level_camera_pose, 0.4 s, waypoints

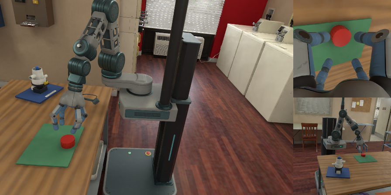R -283 578 714, -14 92 -37, -68 -36 -64, 78, tips 0 -49 157, 48 0 158, 0 49 157, -48 0 157. Base. Camera 671, 5 49 87, 99 -11 0
R429644428486592463432464436078t500500500i500500500m500500500r500500500 B500500500

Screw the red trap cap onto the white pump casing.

R430655423499600498430499429078
